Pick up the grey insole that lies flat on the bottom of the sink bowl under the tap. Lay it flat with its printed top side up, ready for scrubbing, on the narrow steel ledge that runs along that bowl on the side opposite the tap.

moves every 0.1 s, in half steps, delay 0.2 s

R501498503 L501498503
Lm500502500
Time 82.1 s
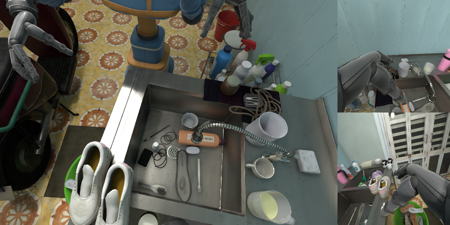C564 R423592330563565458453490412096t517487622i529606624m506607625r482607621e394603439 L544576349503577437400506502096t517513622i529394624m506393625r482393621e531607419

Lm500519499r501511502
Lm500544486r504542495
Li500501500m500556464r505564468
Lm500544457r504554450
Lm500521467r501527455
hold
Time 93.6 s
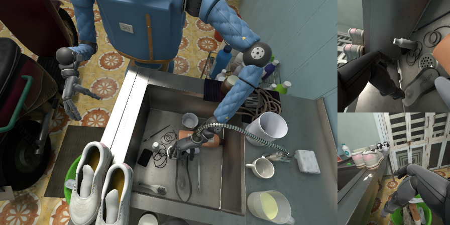C564 R423657330563566459453490412096t517487622i529606624m506607625r482607621e397673436 L525694284491580440599513503056t517503624i528405625m506456575r487460567e584605359

hold
hold
L500500500
L503510486501498498500
L506520472502496496500
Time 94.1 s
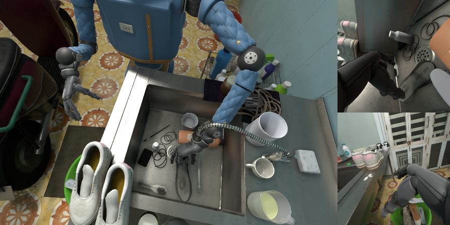C564 R423657330563566459453490412096t517487622i529606624m506607625r482607621e397673436 L527698281494581441599511506056t517503624i528405625m506456575r487460567e581608357

L505528464500496496500
L506536467500496496500
L504540480
L503536490501498498500
L502532496
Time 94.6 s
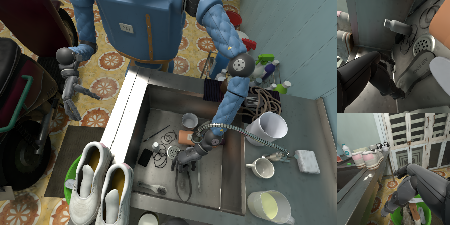C564 R423657330563566459453490412096t517487622i529606624m506607625r482607621e397673436 L529705273498582442599508509056t517503624i528405625m506456575r487460567e571613353

L501526498
L500518500
L499512502e488526505
L498506504
hold
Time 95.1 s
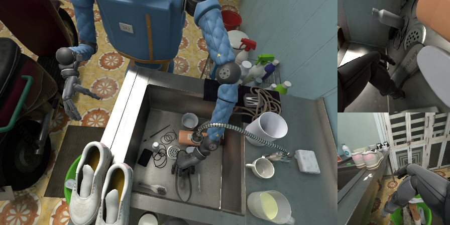C564 R423657330563566459453490412096t517487622i529606624m506607625r482607621e397673436 L529714271499582443599507510056t517503623i528405625m506456575r487460567e564622352

hold
L500500504
L502496505t502496500i500503500
L500494504t501494500i499505500
L501494503t501494500
Lt500493500i499505500
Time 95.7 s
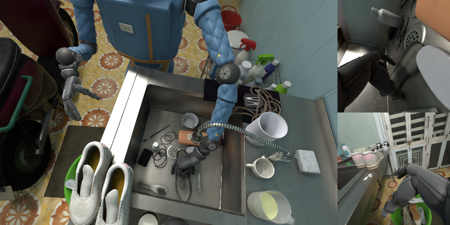C564 R423657330563566459453490412096t517487622i529606624m506607625r482607621e397673436 L529714271499582443599507510056t516503623i528405625m506456575r487460567e565623353

Lt500493500i499505500
Lt500493500i499505500
Lt500494500i499505500
Lt501498500i500501500
Lt501495500i500505500m500500499r500500499
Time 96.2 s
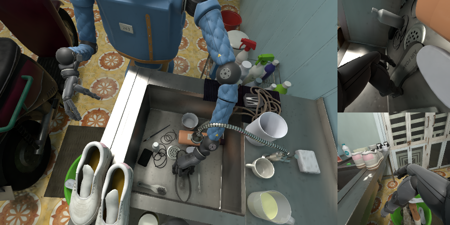C564 R423657330563566459453490412096t517487622i529606624m506607625r482607621e397673436 L529714271499582443599507510043t516494623i527412625m506456575r487460567e565623353

Lt501494500i500506500m500500497r500500497
Lt501493500i500507500
Lt500493500i499508500m500500497r500500497
Lt500493500i499508500m500500497r500500497
Lt500492500i499508500m500500497r500500497
Lm500500497r500500497
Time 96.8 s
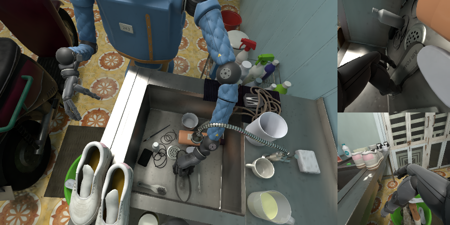C564 R423657330563566459453490412096t517487622i529606624m506607625r482607621e397673436 L529714271499582443599507510033t517487623i527419625m506456572r487460564e565622353

Lt501492499m500500497r500500497
Lt501492499m500500497
Lm500500497r500499497
Lm500500497
hold
Lm500499498r500499499
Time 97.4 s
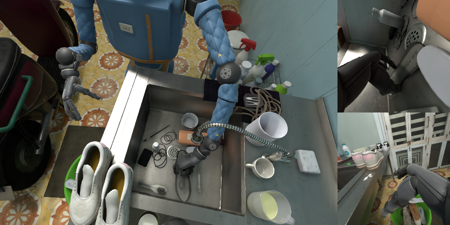C564 R423657330563566459453490412096t517487622i529606624m506607625r482607621e397673436 L529714271499582443599508510032t516486623i527420625m506456566r487460559e565622353

hold
L498498504
L493496505
L486494506
L484486505
L486478504
L494476503i500506499r500499499
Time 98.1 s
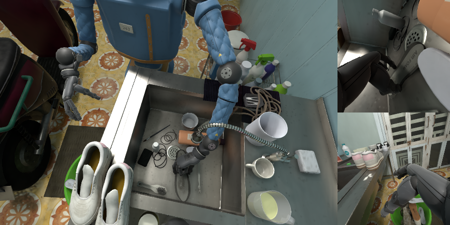C564 R423657330563566459453490412096t517487622i529606624m506607625r482607621e397673436 L528714272499582443599508510031t516485623i526421625m506455563r487458557e565622353

L500474504499500502500
L502456513498502504500
L498434526497504505500
L488422544499504506500
L475422559499504506500
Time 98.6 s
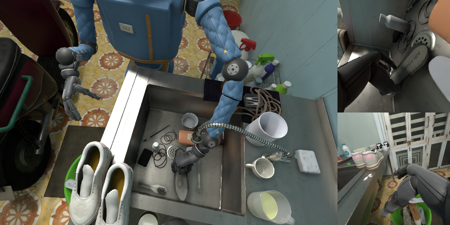C564 R423657330563566459453490412096t517487622i529606624m506607625r482607621e397673436 L527707273498582442599509509030t517485623i526422625m506455563r486457556e571616353

L465422565498504508500
L461422565497506510500
L459422564497506510500
L457424563500506509500
L455426564501508507500
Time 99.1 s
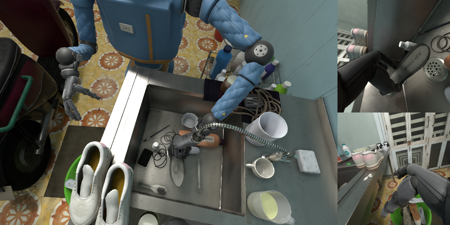C564 R423657330563566459453490412096t517487622i529606624m506607625r482607621e397673436 L520685288490580440599516505029t517484623i526422625m506455563r486457556e588603362

L453426563501508507500
L449426561501506507500
L448428559500506504500
L444426554502508501500
L437428550503508499500
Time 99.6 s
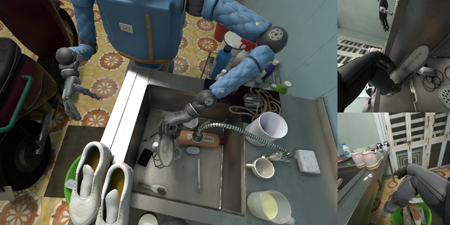C564 R423657330563566459453490412096t517487622i529606624m506607625r482607621e397673436 L507665305481578441597523499029t517484623i526422625m506455563r486457556e596595369

L429432544502506496500
L426438538504506493500e458458464
L422450531503506490500e440454455
L422464527502504488500e431456452
L428478521501504489500
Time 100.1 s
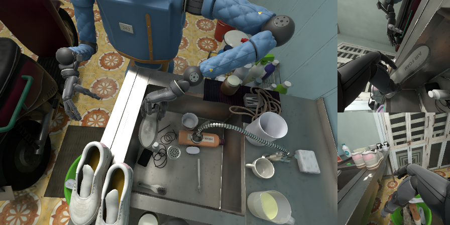C564 R423657330563566459453490412096t517487622i529606624m506607625r482607621e397673436 L490646318479580444598521494029t517484623i526422625m506455563r486457556e591583365

L435492520500502491500
L447504519499502493500
L459508517498502495500
L478506511
hold
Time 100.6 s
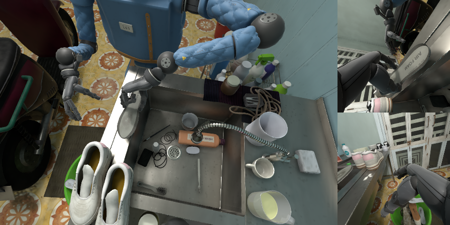C564 R423657330563566459453490412096t517487622i529606624m506607625r482607621e397673436 L471643324486582445599511491029t517484623i526422625m506455563r486457556e573577354

hold
hold
hold
hold
hold
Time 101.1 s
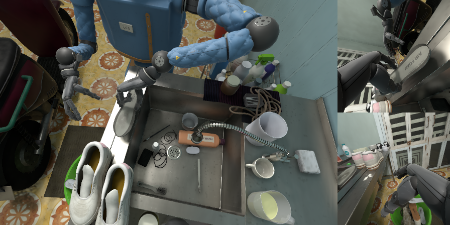C564 R423657330563566459453490412096t517487622i529606624m506607625r482607621e397672436 L468644325487582445599510490029t517484623i526422625m506455563r486457556e571578352

L502498501
hold
L502498501
hold
hold
